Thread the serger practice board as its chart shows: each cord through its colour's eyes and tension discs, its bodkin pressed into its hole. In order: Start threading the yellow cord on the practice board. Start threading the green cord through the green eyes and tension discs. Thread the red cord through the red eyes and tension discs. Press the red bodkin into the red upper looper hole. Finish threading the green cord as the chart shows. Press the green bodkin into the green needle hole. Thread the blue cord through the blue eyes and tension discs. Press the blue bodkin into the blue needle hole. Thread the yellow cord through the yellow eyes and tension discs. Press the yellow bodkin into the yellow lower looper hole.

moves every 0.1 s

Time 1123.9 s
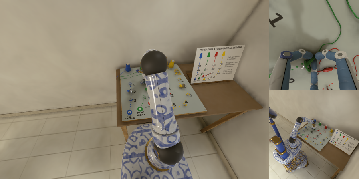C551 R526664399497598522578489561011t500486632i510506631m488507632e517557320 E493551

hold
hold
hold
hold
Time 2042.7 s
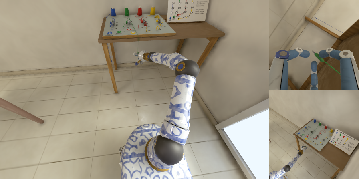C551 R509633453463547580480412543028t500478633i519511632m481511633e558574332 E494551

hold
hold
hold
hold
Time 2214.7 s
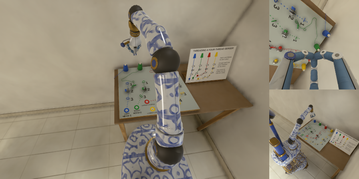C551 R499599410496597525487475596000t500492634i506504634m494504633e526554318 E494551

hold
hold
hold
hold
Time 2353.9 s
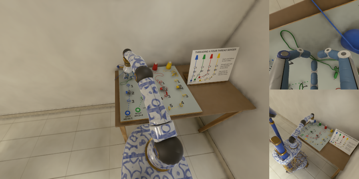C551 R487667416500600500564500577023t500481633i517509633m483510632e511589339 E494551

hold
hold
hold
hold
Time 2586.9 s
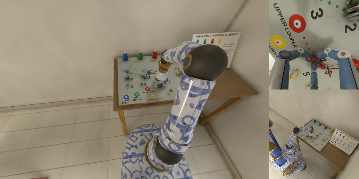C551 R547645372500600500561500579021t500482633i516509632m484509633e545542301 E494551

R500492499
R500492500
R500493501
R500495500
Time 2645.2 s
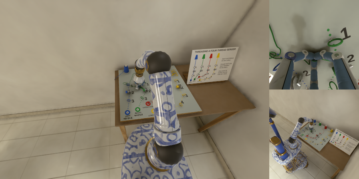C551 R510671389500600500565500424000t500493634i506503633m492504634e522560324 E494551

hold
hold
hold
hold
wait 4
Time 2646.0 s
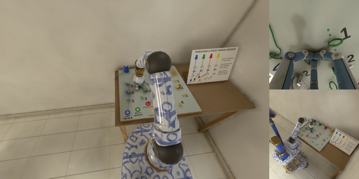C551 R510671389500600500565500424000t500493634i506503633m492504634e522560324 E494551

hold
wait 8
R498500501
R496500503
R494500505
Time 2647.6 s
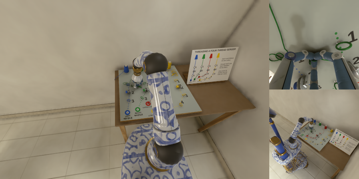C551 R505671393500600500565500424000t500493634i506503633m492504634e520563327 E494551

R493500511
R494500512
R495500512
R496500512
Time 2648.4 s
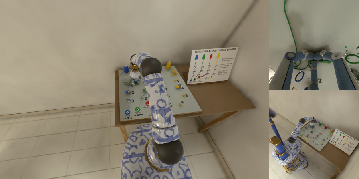C551 R501671403500600500565500424000t500493634i506503633m492504634e517572333 E494551

R499500512
R499500512
R499500512
R500500511
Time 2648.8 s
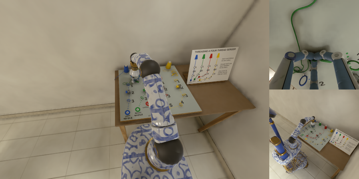C551 R501671409500600500565500424000t500493634i506503633m492504634e517577336 E494551

R500499509
R500500507
R500500506
hold
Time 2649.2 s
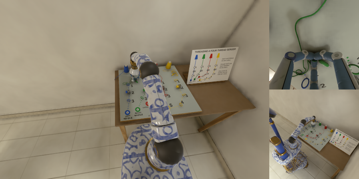C551 R501671412500600500565500424000t500493634i506503633m492504634e517581337 E494551

hold
hold
hold
hold
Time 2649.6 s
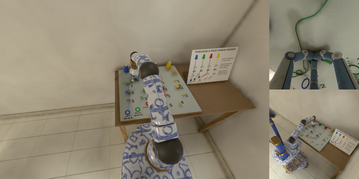C551 R501671412500600500565500424000t500493634i506503633m492504634e517581338 E494551

hold
hold
hold
hold
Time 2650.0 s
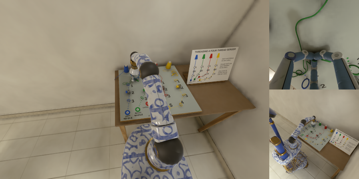C551 R501671412500600500565500424000t500493634i506503633m492504634e517581338 E494551

hold
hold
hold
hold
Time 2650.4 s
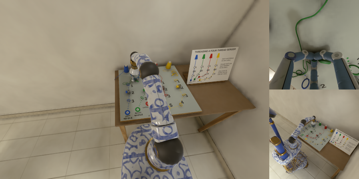C551 R501671412500600500565500424000t500493634i506503633m492504634e517581338 E494551

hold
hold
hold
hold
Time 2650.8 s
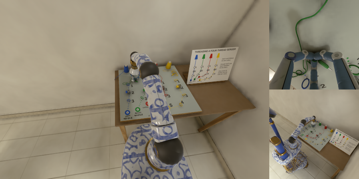C551 R501671412500600500565500424000t500493634i506503633m492504634e517581338 E494551

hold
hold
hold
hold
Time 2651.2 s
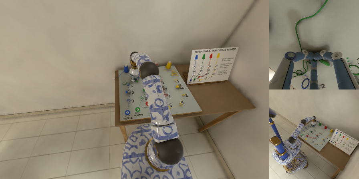C551 R501671412500600500565500424000t500493634i506503633m492504634e517581338 E494551

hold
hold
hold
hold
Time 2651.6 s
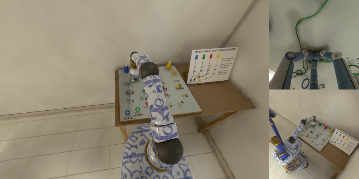C551 R501671412500600500565500424000t500493634i506503633m492504634e517581338 E494551

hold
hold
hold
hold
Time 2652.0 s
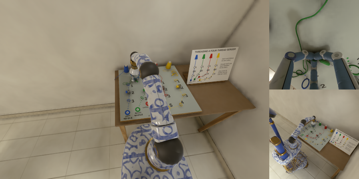C551 R501671412500600500565500424000t500493634i506503633m492504634e517581338 E494551

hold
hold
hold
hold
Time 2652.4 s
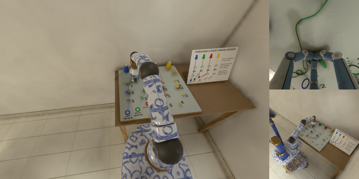C551 R501671412500600500565500424000t500493634i506503633m492504634e517581338 E494551

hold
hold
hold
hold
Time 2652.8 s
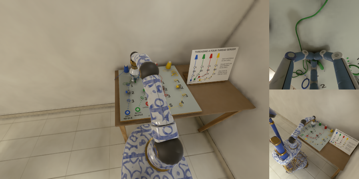C551 R501671412500600500565500424000t500493634i506503633m492504634e517581338 E494551

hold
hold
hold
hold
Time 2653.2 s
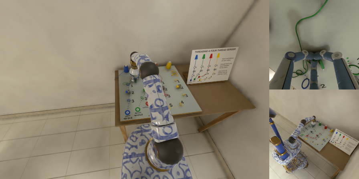C551 R501671412500600500565500424000t500493634i506503633m492504634e517581338 E494551

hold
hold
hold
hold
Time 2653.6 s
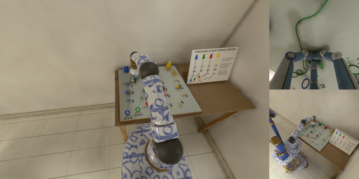C551 R501671412500600500565500424000t500493634i506503633m492504634e517581338 E494551

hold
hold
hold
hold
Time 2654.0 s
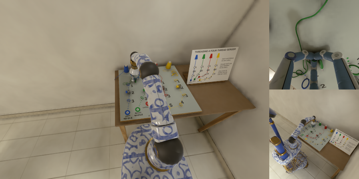C551 R501671412500600500565500424000t500493634i506503633m492504634e517581338 E494551

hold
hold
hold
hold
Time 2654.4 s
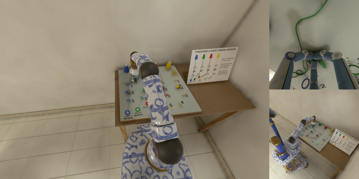C551 R501671412500600500565500424000t500493634i506503633m492504634e517581338 E494551

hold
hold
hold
Ri495497497
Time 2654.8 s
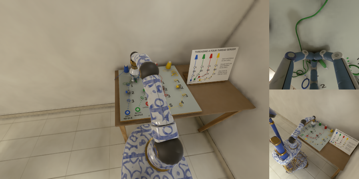C551 R501671412500600500565500424000t500493634i506503633m492504634e517581338 E494551

Rt500500498i500500498m502500497
Rt500494498i506503499m497503498
Rt500490498i509505499m494505498
Rt500490499i509505500m493505499
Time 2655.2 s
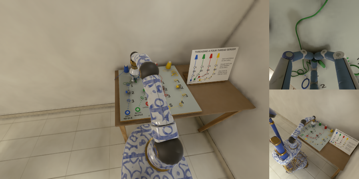C551 R501671412500600500565500424007t500488632i510505632m490506632e517581338 E494551

Rt500494500m495503500
Rt500499501i502502501
hold
R500498500t500501500
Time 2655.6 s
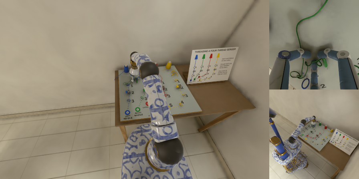C551 R501671412500600500565500424019t500483633i515509633m485509632e517581338 E494551

R500493500
R500489500
hold
hold
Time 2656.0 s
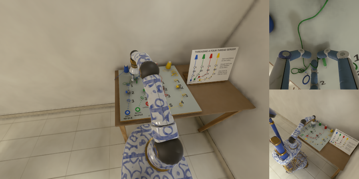C551 R501668412500600500565500424018t500483632i515509633m485509632e517580337 E494551

hold
hold
hold
hold
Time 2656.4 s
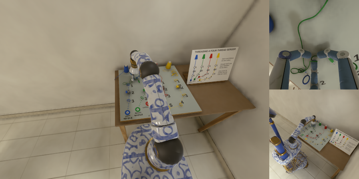C551 R501668412500600500565500424018t500483632i515509633m485509632e517580337 E494551

hold
R506498485
R510497472
R508501478e507480489
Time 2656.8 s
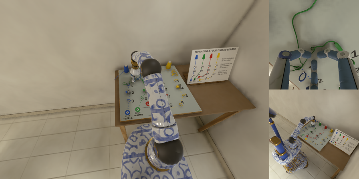C551 R503667406500600500565500424018t500483632i515509633m485509632e518572333 E494551

R503509493e504498499
R500508500e501504503
hold
R500500499
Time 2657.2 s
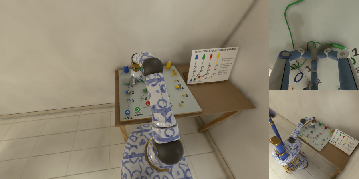C551 R504670405500600500565500424018t500483632i515509633m485509632e519572333 E494551

hold
hold
hold
hold
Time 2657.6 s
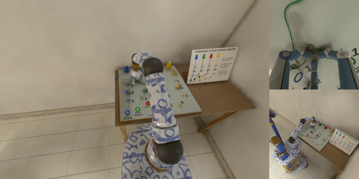C551 R504670404500600500565500424018t500483632i515509633m485509632e519572333 E494551

hold
hold
R500494500
R500489500
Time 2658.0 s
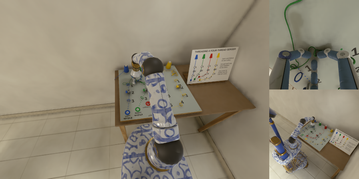C551 R504669404500600500565500424018t500483632i515509633m485509632e519571333 E494551

R500492500
hold
R500505500
R500510500
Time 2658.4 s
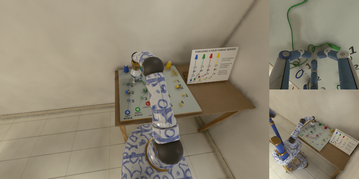C551 R504668404500600500565500424018t500483632i515509633m485509632e519571332 E494551

R500508500
hold
hold
hold
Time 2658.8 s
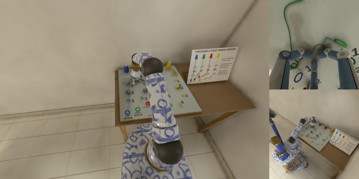C551 R504670404500600500565500424018t500483632i515509633m485509632e519572333 E494551

hold
hold
hold
R500494500
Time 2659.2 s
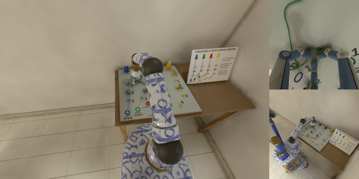C551 R504670404500600500565500424018t500483632i515509633m485509632e519572333 E494551

R503489501
R521492506
R537498510
R528505507
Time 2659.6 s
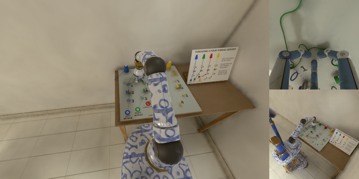C551 R512667407500600500565500424018t500483632i515509633m485509632e523571333 E494551

R510510502
R501508500
hold
hold
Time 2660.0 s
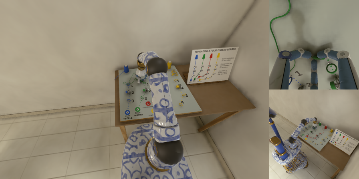C551 R515670407500600500565500424018t500483632i515509633m485509632e524573334 E494551

hold
hold
R500494500
R500489500
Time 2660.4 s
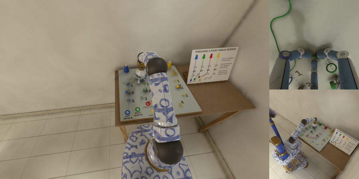C551 R515669407500600500565500424018t500483632i515509633m485509632e524572334 E494551

R500491500
R500498500
R500506500
R500510500
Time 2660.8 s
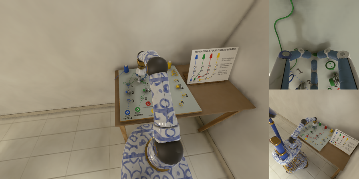C551 R515668407500600500565500424018t500483632i515509633m485509632e524572334 E494551

R500507500
hold
R500500499
hold
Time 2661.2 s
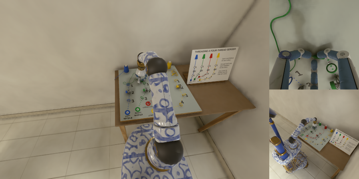C551 R515670407500600500565500424018t500483632i515509633m485509632e524573334 E494551

R500500500
hold
hold
hold
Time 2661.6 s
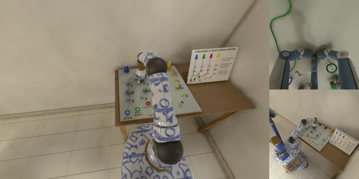C551 R514670407500600500565500424018t500483632i515509633m485509632e524573334 E494551

R500499500
R500494500
R500489500
R500492499
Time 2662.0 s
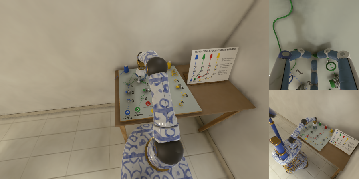C551 R514667407500600500565500424018t500483632i515509633m485509632e524572334 E494551

R500498498
R500506499
R501510499
R501508500
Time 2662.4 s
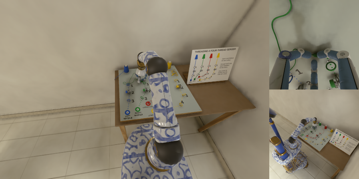C551 R515669407500600500565500424018t500483632i515509633m485509632e524572334 E494551

R500502500
hold
hold
hold
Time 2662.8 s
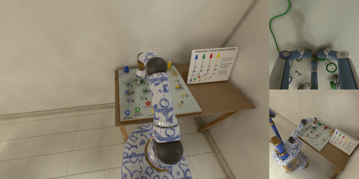C551 R515670407500600500565500424018t500483632i515509633m485509632e524572334 E494551

hold
hold
hold
R500494500
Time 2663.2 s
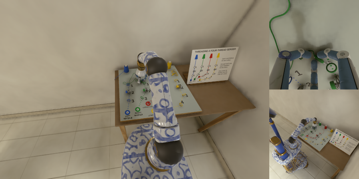C551 R515670407500600500565500424018t500483632i515509633m485509632e524572334 E494551

R500489500
R501492498
R501498496
R501505497
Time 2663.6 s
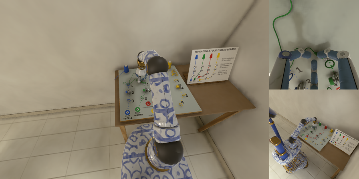C551 R515667406500600500565500424018t500483632i515509633m485509632e524570333 E494551

R500510499
R500508500
hold
hold
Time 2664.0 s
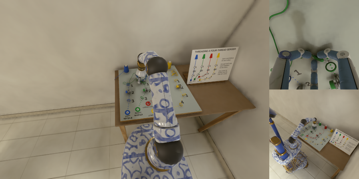C551 R515670406500600500565500424018t500483632i515509633m485509632e524571333 E494551

hold
hold
hold
hold
